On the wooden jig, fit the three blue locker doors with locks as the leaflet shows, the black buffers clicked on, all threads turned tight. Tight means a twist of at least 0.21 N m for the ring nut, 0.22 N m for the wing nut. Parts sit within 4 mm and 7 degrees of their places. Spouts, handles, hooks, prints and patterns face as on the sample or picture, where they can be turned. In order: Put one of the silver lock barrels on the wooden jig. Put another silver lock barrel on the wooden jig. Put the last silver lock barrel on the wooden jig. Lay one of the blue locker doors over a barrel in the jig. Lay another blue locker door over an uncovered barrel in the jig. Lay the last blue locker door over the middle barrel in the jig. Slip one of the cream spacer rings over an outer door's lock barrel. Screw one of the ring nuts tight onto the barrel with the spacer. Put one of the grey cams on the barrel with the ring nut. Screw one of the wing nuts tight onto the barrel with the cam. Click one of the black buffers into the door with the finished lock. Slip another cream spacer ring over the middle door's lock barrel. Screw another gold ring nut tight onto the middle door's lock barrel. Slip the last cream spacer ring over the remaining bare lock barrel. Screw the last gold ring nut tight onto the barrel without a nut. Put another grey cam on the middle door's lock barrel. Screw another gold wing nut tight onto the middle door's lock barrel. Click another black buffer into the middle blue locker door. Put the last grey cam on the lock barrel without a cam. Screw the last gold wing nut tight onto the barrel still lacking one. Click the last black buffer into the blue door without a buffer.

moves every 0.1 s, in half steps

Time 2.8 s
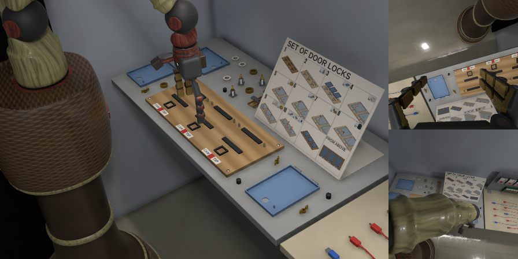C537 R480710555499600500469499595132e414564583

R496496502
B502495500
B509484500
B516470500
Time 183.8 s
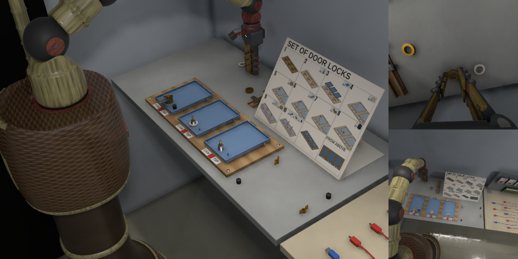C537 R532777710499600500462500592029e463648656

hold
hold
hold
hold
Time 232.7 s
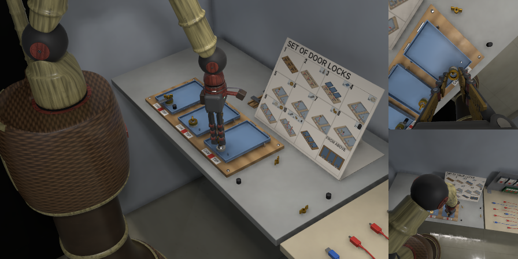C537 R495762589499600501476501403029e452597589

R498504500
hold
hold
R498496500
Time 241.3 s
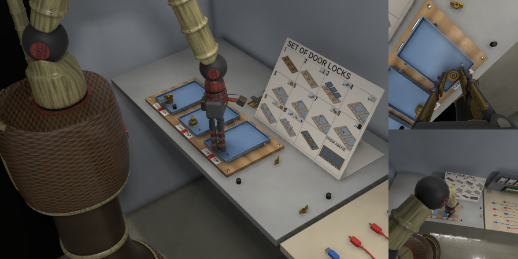C537 R495768589499600500477500403031e454602589

hold
hold
hold
hold
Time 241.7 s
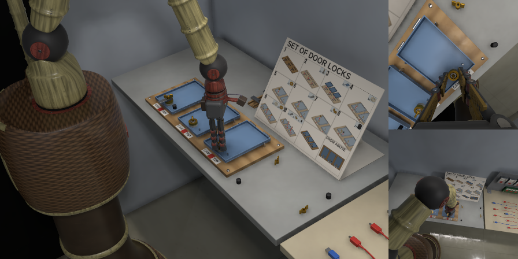C537 R495768589499600500478500403029e454602589

hold
R496496500500508500500
R496496500500546500500
R498496500500588500500
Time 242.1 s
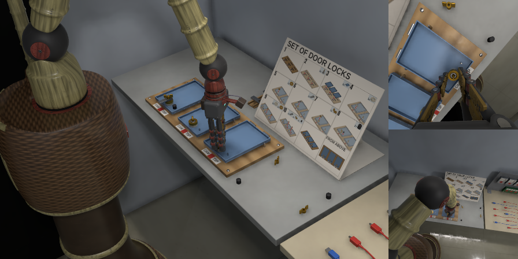C537 R495768589500600500457500410029e454602589

R498496500500612500500
R498496500500616500500
R498496500500616500500
R498496500500616500500
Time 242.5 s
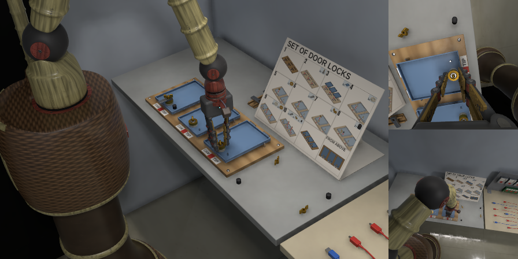C537 R495768589500600500404500471029e454602589

R498496500502616500500
R498498500502616500500
R498498500500616500500
R498498502500616500500
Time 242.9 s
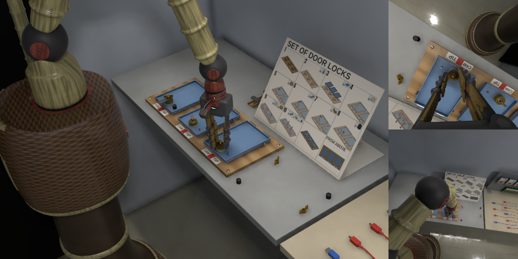C537 R495768589499600500414500552029e455602589

R498498502500616500500
R498498500502616500500
R498498500502616500500
R498498500500616500500
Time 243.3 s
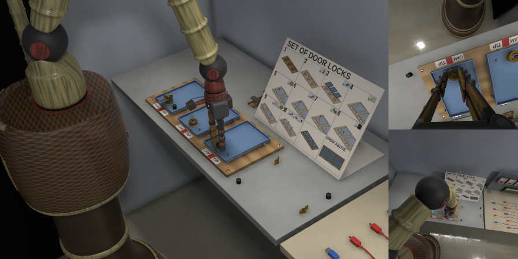C537 R495768589499600500482500598029e455602589

R498498500500616500500
R498498500500616498500
R498498500502616498500
R500498500502616500500
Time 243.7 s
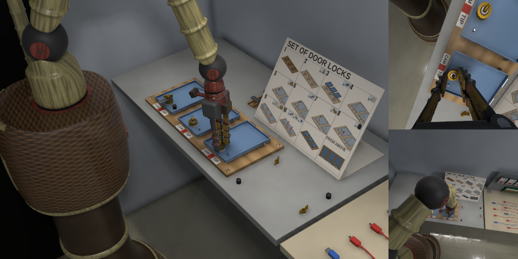C537 R495768589500600500561500579029e455602589

R500498500500616500500
R500498500500614500500
R498498500500614498500
R498498500500616498500
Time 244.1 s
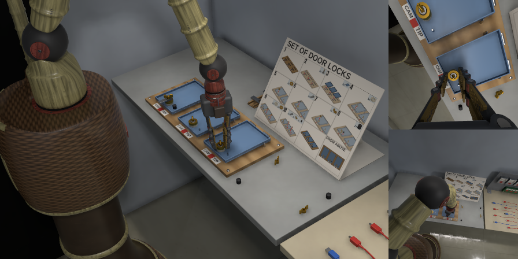C537 R495768589499600500598501519029e455602589

R498498500500616500500
R498498500500616500500
R498498500500616500500
R498498500500616498500
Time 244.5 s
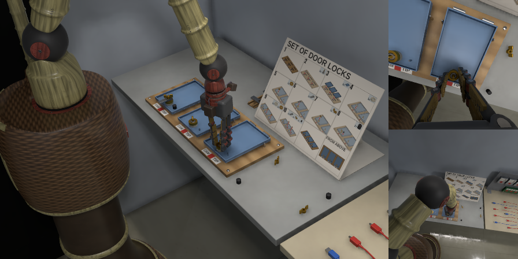C537 R495768589499600500573501432029e455602589

R498498498500616500500
R498498498500608500512
R498498500500570500500
hold
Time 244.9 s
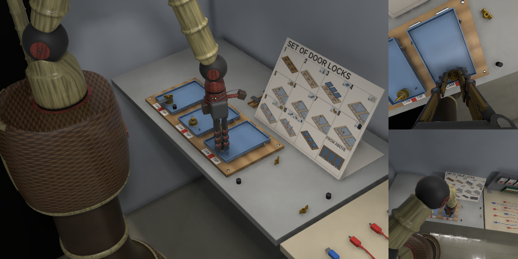C537 R495768589500600500519500402029e455602589

R498498500500504500500
hold
hold
R498496500
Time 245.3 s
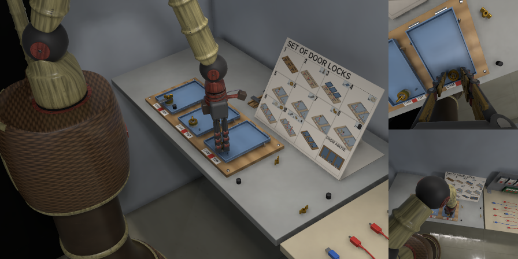C537 R495768589499600500519500402041e455602589

hold
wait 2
R498496500500454500500
R498496498500408498500
R498496498500386498500
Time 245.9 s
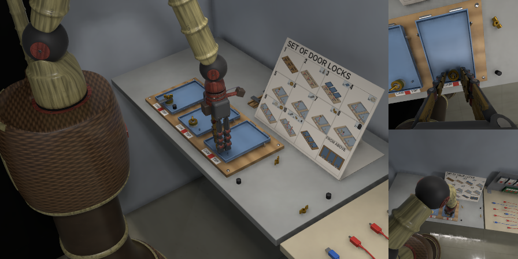C537 R495768589500600500549500413041e455602589

R496496500498384500500
R498496500498384500500
R498498500500384500500
R498498500500384500500
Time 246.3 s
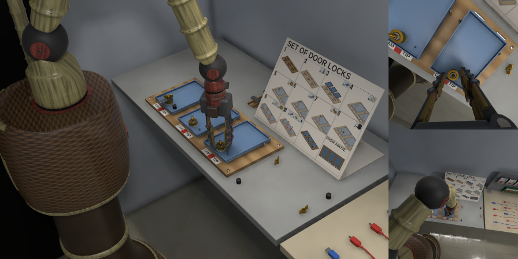C537 R495768589500600500598500478041e455602589

R498496500500384500500
R498496500500384500500
R498496500500384500500
R498498500500384500500
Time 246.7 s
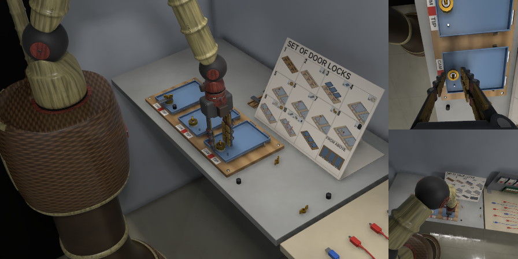C537 R495768589500600500581500558041e455602589

R498498500500386500500
R498498500498386500500
R498496500498384498500
R498496500500384500500
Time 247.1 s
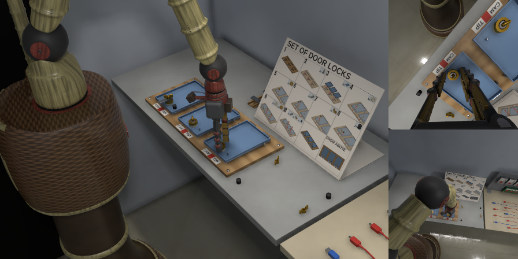C537 R495768589500600500522500598041e455602589

R496496500500384500500
R498498500500384500500
R498498500500384500500
R498498500500384500500
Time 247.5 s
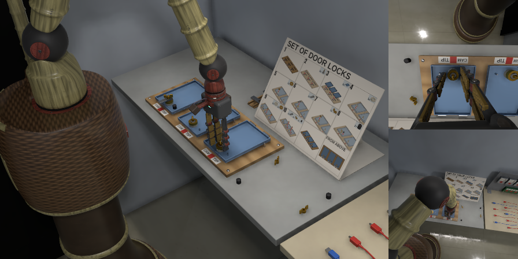C537 R495768589499600500434499575041e455602589

R498496500500384500500
R498496500500386498500
R498496500500386498500
R498498500498384500500
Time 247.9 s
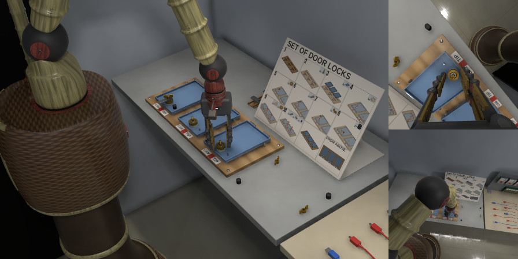C537 R495768589500600500400500502041e454602589

R498498500498384500500
R498496500500384500500
R498496500500384500466
R498496500500384500500
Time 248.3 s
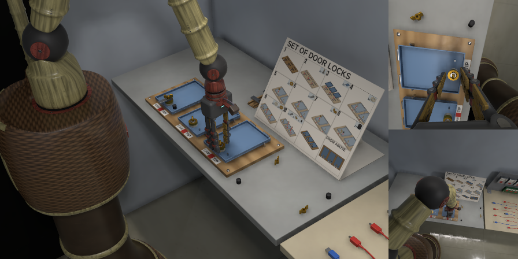C537 R495768589499600500425500434041e455602589

R498498500500392500460
R498498500500432498500
R498496500500474498500
R496496500500496500500
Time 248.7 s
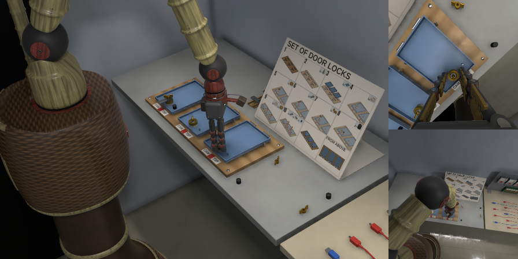C537 R495768589500600500477500403035e454602589

hold
hold
hold
hold
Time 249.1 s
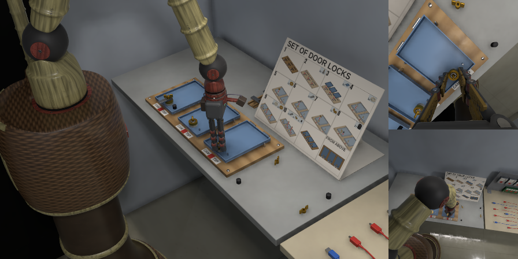C537 R495768589500600500478500403029e454602589

R498496500500508500500
R498496500500546500500
R498496500500588500500
R498496500500610500500
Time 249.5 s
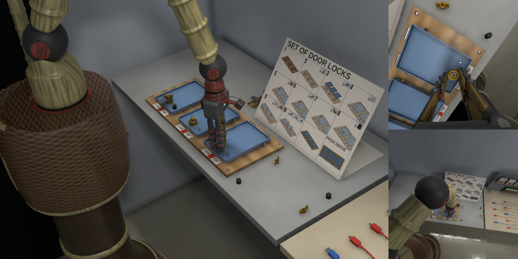C537 R495768589500600500448500415029e454602589

R498498500500616500500
R498498500500616500500
R498498498502616500500
R498498498502616500500
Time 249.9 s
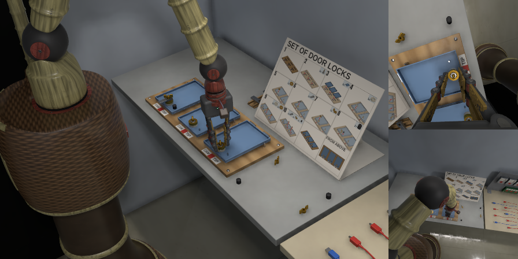C537 R495768589500600500402500481029e455602589

R498498500500616500500
R498498500500616500500
R498498500500616500500
R498498500502616500500
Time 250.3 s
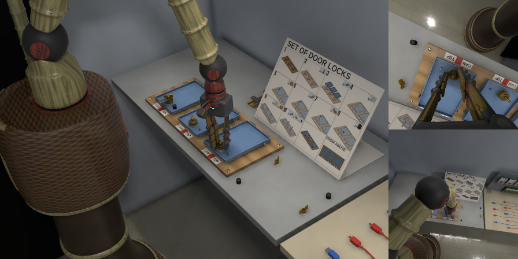C537 R495768589500600500420500560029e455602589

R498498500500616500500
R496498500500616500500
R496498500500616500500
R498498500502616498500
